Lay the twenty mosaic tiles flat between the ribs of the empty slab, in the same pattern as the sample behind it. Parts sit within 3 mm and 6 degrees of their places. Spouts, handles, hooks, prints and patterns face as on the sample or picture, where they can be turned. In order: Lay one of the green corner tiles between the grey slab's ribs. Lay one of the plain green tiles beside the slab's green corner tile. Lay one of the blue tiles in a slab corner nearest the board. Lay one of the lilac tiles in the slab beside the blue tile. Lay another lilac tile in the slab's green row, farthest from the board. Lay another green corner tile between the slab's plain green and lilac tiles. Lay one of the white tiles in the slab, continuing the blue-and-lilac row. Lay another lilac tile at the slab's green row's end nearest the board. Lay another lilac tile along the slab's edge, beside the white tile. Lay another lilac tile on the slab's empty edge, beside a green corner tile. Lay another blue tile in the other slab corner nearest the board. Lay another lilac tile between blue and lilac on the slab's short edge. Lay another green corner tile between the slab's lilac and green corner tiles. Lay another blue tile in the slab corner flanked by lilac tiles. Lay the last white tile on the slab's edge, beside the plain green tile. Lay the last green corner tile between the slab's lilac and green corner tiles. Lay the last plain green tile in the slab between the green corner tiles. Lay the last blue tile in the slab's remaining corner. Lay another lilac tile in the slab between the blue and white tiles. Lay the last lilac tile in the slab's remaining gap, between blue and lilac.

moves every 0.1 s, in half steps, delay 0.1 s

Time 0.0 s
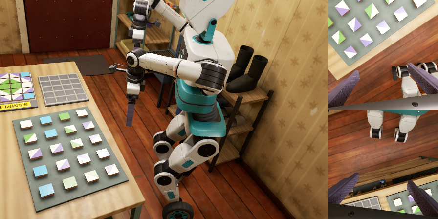C537 R497671566500600500506500400128e506615640 L501691485500600500493500600128e562607444

hold
B501500503
B502500510
B504500519
B506500528
L500500498 B508500538
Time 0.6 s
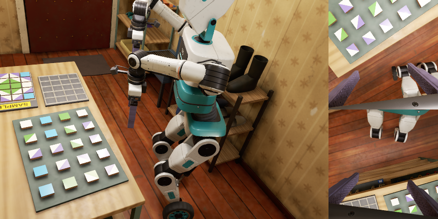C537 R496671562500600500510500401128e503615637 L504691482500600500489500599128e565607443

R500500498 B510501546
B511501554
B512501561
B514500567
L502500500 B515501571
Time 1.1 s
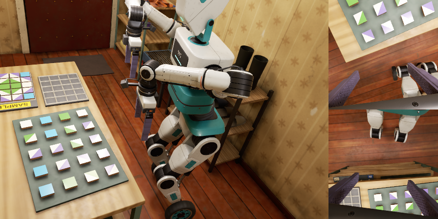C537 R493671542500600500530500405128e486615619 L517691465500600500470500595128e583608440

B516501575
R500500498 B516501577
R500500498 L500500498 B516501579
B516501580
B517501579
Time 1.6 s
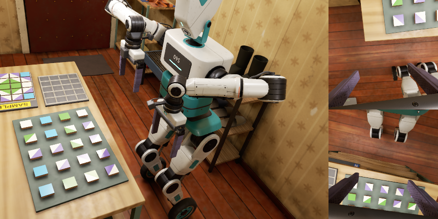C537 R496671513500600500557500418128e467615585 L541691446500600500443500582128e612608441

B516501576
B515501573
B514501569
B514501564
B512501558
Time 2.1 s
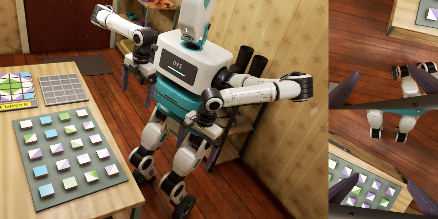C537 R506671487500600500577500437128e458615547 L569691436500600500422500563128e638608451

B511501550
R500500502 L500500502 B509500542
B507500534
B505500525
B503500515
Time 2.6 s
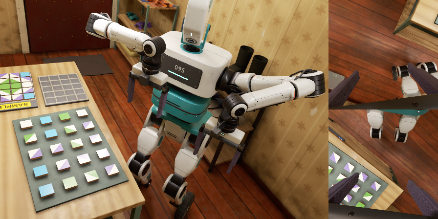C537 R516671473500600500587500451128e459615522 L586691433500600500413500549128e653608461

R500500502 L498500500
R498500501
hold
hold
hold
R497504497500504500460
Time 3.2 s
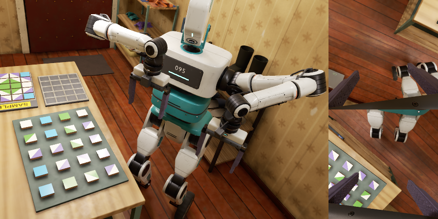C537 R517671472500600500588500452128e459615519 L587691433500600500412500548128e655607462

R493510494500510500460
R488516489500518500460
R483522485500524500460
R478528482500530500460
R474530479500534500472
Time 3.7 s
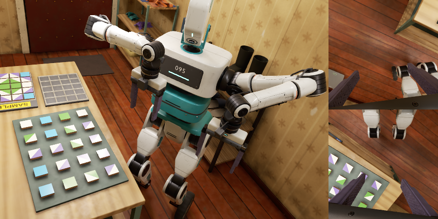C537 R514675470500600500581500442088e458616519 L587691433500600500412500548128e655607462

R472532479500536500500
R474534479500536500500
R475534477500536500500
R475532477498536500500
R472532479500536500500
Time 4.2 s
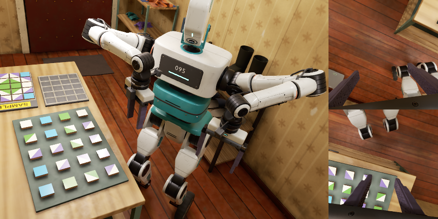C537 R507684464500600501557500418060e456620519 L587691433500600500412500548128e655607462

R473534477500536502500e499506498
R475534477500534502500
R475532477498534500500
R474532479498536500500
R474534479500536500500
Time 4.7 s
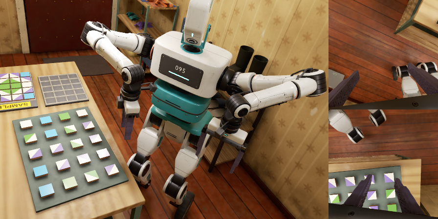C537 R500693458500600500526500403060e455623518 L587691433500600500412500548128e655607462

R475534477500536500500
R475532477500536500500
R472532479500536500500
R472534479500536502500
R475534477500534502500
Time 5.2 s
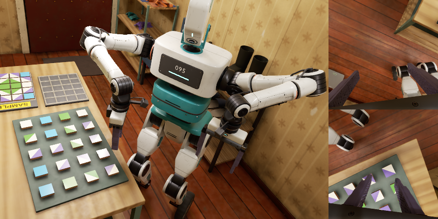C537 R493702452500600501491501400060e455628516 L587691433500600500412500548128e655607462

R477532478498534500500
R475534477498536500500
R472534479500536500500
R474534479500536500500
R475534477500536502500e509514490
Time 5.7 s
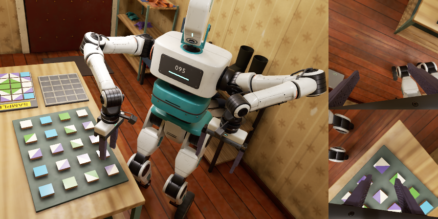C537 R485713445500600501455501411060e456634513 L587691433500600500412500548128e655607462

R475534477498536501500e509512488
R475534477498536500500
R472534479500534500500
R474536479500534500500
R478532480500532502500
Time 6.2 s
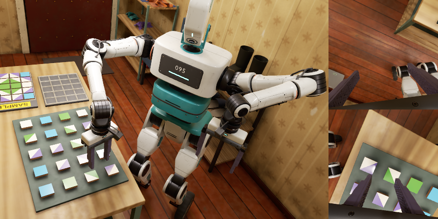C537 R478721439500600500430501429060e458638510 L587691433500600500412500548128e655607462

R480528482500528502500
R485522486498520500500
R490518491498514500500
R493510494
hold
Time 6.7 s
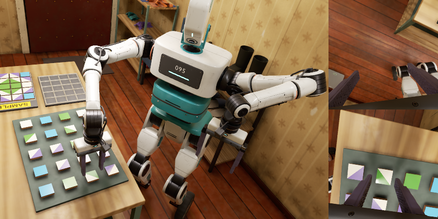C537 R474729435500600500415500447060e460644507 L587691433500600500412500548128e655607462

hold
hold
R500514500
R502528500
R502532500
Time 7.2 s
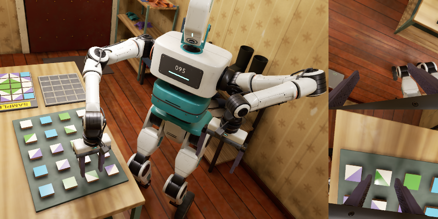C537 R473731435500600500415500448060e461645507 L587691433500600500412500548128e655607462

R500524500
R500518500
R500512500
hold
R500500500500502500500
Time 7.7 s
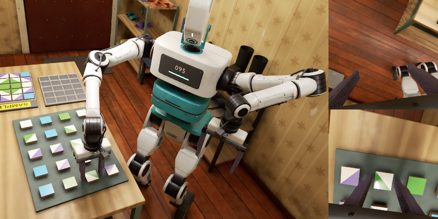C537 R473736435500600500415500448060e461648506 L587691433500600500412500548128e655607462

R500500500500502500460
R500500500500500500460
R500500500500500500460
R500500500500500500460
R500498500500500500490
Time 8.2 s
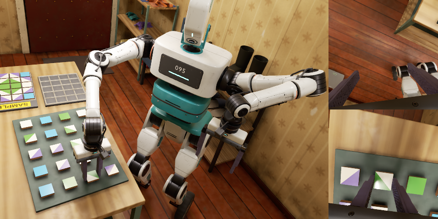C537 R473736435500600500414500448045e461648506 L587691433500600500412500548128e655607462

R499486504500500500490
R496474509500500500490
R484468529
R472470553
R458474574
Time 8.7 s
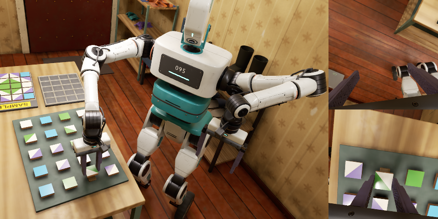C537 R471731440500600500414500448045e458645509 L587691433500600500412500548128e655607462

R451482587502502500500
R450490592e439474584
R449496594502502499500e447476586
R449498596e450488590
R449500594e456498592
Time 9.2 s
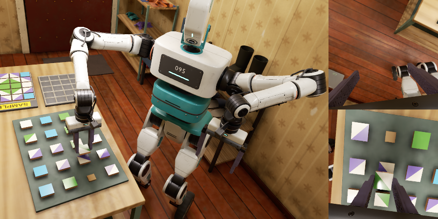C537 R458728464500600499414500449045e441637531 L587691433500600500412500548128e655608462

R449500594502502500500e464498594
R449502594e471498596
R450500592
R449500594502502500500
R449500594
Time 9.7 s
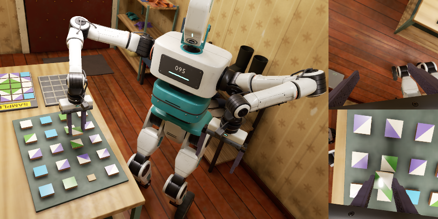C537 R444728490500600500413500450045e431637558 L587691433500600500412500548128e655608462

R449500594e496532604
R449500594
R449500594500502500500
R450500592
R449500594502502500500
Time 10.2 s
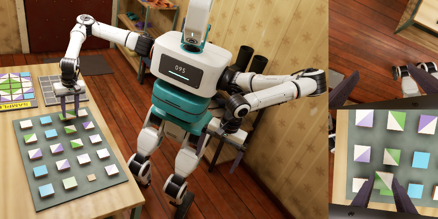C537 R429727516500600499413499452045e431645588 L587691433500600500412500548128e655607462

R449500594
R449500594502502500500
R447500594e540538568
R449502594502502500500e540538560
R450504592e541534552
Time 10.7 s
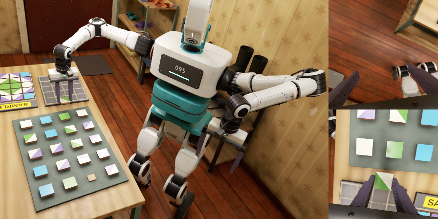C537 R414728545500600499412500453045e443657614 L587691433500600500412500548128e655608462

R450506590502502500500
R455512581
R461518571
R473520551
R484520529
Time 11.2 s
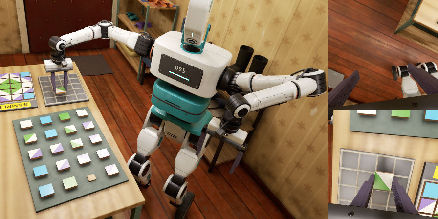C537 R403731564500600500411500454045e450661622 L587691433500600500412500548128e655607462

R493514513
R497504503
hold
hold
hold
R500508500
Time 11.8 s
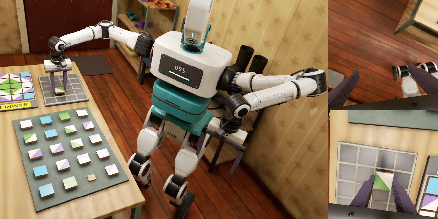C537 R402733567500600500411500454045e451661623 L587691433500600500412500548128e655607462

R500518500e499506498
R498518500
R499512498
R500508498
R500508500500502500510
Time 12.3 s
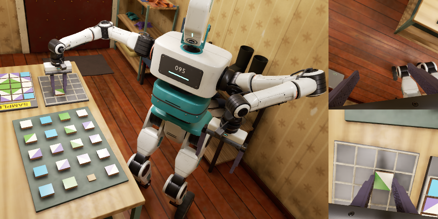C537 R402737567500600500411500454045e451662623 L587691433500600500412500548128e655607462

R500504500500502500509
hold
hold
hold
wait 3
R502488499
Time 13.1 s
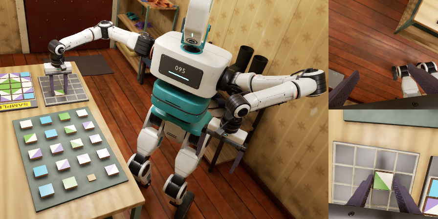C537 R402737567500600500411500454054e451661623 L587691433500600500412500548128e655607462

R504474493500498500506
R511466474
R520464454
R530470431500498500500
R536478416500496500500
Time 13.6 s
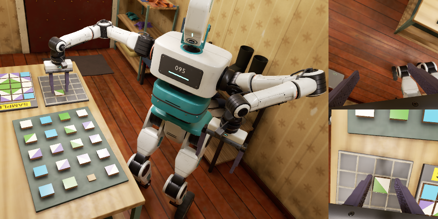C537 R405730559500600500411500454060e449660621 L587691433500600500412500548128e655607462

R538486408500496500500
R540494407500496498500
R541500405499496498500
R540502409498496500500
R536506416
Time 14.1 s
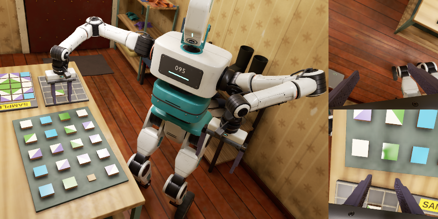C537 R416727534500600501413500450060e438653607 L587691433500600500412500548128e655607462

R530508429498498500500
R522510448498498500500e485482455
R515512467498498500500e492484467
R506508483
hold
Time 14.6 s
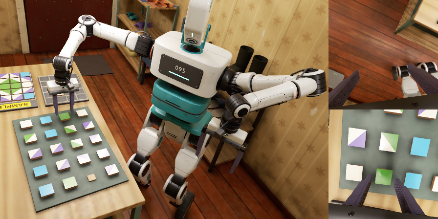C537 R422730519500600500414500448060e432647592 L587691433500600500412500548128e654607462

hold
hold
R500516500500498500500
R500532500
R500530500
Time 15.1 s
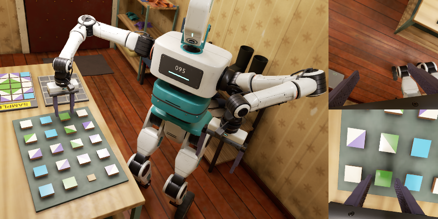C537 R422733519500600500415500448060e432647591 L587691433500600500412500548128e655607462

R500518500
R500508500
hold
hold
R500500500500500500460
R500500500500500500460
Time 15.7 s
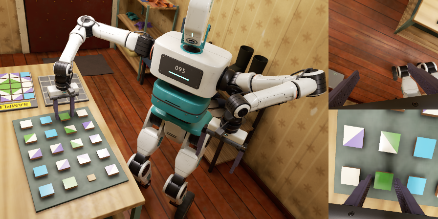C537 R422736519500600500415500448060e432647590 L587691433500600500412500548128e655607462

R500500500500500500460
R500500500500500500460
R500500500500500500490
R500500500500500500490
R500498502500500500490
R497488503
R496476509
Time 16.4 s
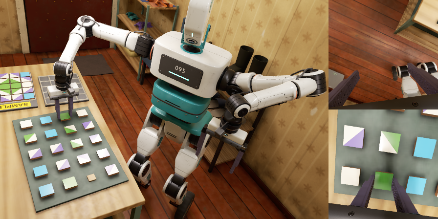C537 R422736519500600500415500448045e432647590 L587691433500600500412500548128e655607462

R487468528
R476468552500502500500
R469474575
R461482589502504500500
R457490594502504500500
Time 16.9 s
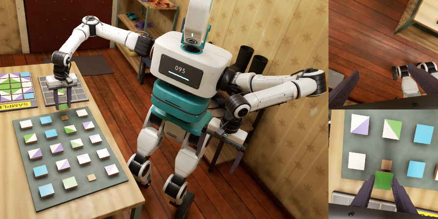C537 R417729530500600499414500449045e436651602 L587691433500600500412500548128e655607462

R457496594
R457500594502504500500
R457500596
R457504596502504500500
R457508594
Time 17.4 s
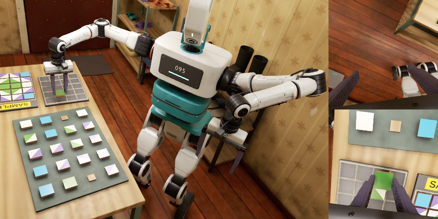C537 R406727556500600500413500451045e447658619 L587691433500600500412500548128e655607462

R462512583500502500500e527514525
R468516570500502500500e520514518
R477520550502502500500e510506509
R486520530e507502506
R493514513
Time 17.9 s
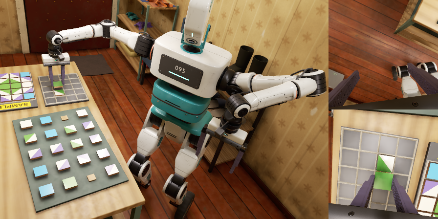C537 R396731577501600500412500453045e454661625 L587691433500600500412500548128e655607462

hold
R500500500
hold
R500500500
R500508500
R502518499500502500500
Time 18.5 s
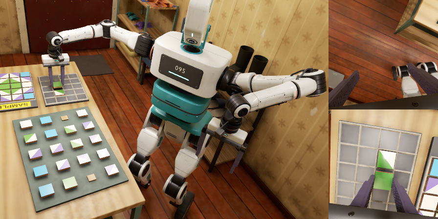C537 R395733579500600500411500453045e454661625 L587691433500600500412500548128e655607462

R500518498
R500514500
R500510500
R500506500500500500510
R500502500500500500509
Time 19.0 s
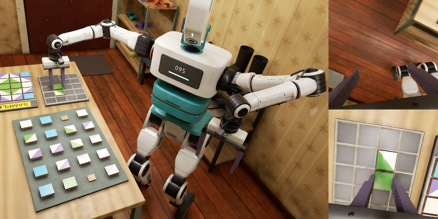C537 R396737579500600500411500454045e454661625 L587691433500600500412500548128e655607462

hold
hold
hold
hold
R501488496
R502474490500500500506
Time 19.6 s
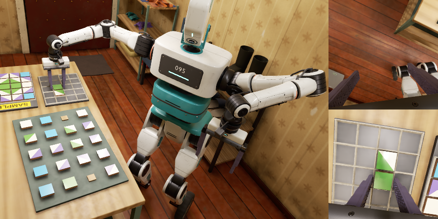C537 R396737579500600500411500454054e454661625 L587691433500600500412500548128e655607462

R508464469
R514464444500498500500e480498481
R519470418e471496470
R521478400500498500500
R523486392500498500500
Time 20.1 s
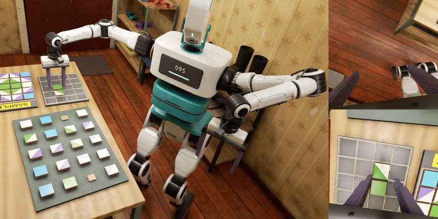C537 R398729567500600500412500453060e450660622 L587691433500600500412500548128e655607462

R526496391500498500500
R525500393498496500500
R525500393
R526498391498498500500
R525500393
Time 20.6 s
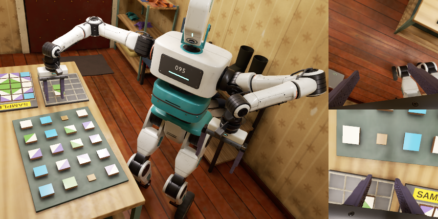C537 R405727537500600500413500451060e437651604 L587691433500600500412500548128e655607462

R523500392498498500500
R523500392498496500500
R524500390e484474401
R525502395500498502500e491478399
R520504404500498502500e498484409
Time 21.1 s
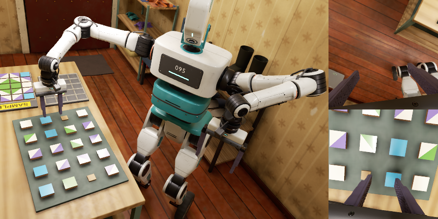C537 R412727507501600500414501449060e429644578 L587691433500600500412500548128e655607462

R519508418498498500500
R513510439498498500500
R508512461
R503508480
hold
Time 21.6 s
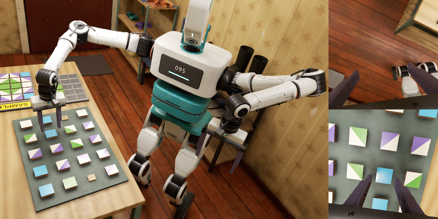C537 R417730487500600501415500448060e430642558 L587691433500600500412500548128e655607462

R500500500
hold
R500502502
R500516502
R500532502
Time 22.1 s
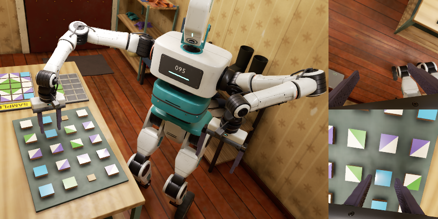C537 R417730486500600500415500448060e430643558 L587691433500600500412500548128e655607462

R500530502
R500520500
hold
R500502500
R500500500500500500460
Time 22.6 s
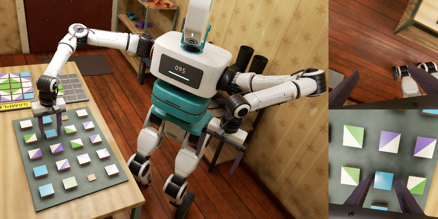C537 R417736487500600500415500448060e430645557 L587691433500600500412500548128e655607462

R500500500500500500460
R500500500500500500460
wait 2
R500500500500500500460
R500498500500500500490
R501486504500500500490
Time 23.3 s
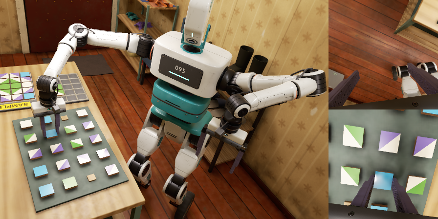C537 R417736487500600500415500448045e430645557 L587691433500600500412500548128e655607462

R501474511500500500490
R506468534
R511468561
R515474586500502500500
R517482601500504498500
